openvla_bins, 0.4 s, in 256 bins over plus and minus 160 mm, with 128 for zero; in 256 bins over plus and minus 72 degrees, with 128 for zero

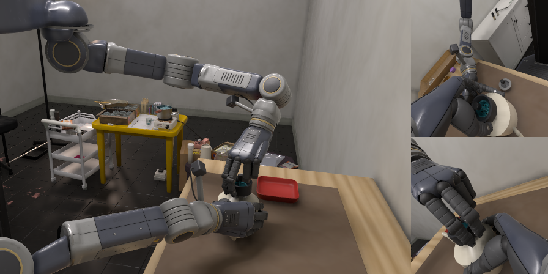R 78 168 873, 9 8 99, 99 9 -10, 94, tips 15 -7 124, 21 103 125, 4 101 126, -13 99 122, -28 96 107. L 80 111 855, -5 93 36, 57 -27 78, 65, tips 15 -6 125, 24 -87 126, 6 -87 126, -10 -41 66, -21 -39 59. Base. Camera 1388, 5 -93 -36

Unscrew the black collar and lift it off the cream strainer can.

128 128 128 128 128 128 208 128 128 128 128 128 128 128 128 128 128 128 128 128 128 128 128 128 128 129 116 123 119 129 117 127 128 132 128 128 132 126 128 128 126 128 128 127 128 128 128
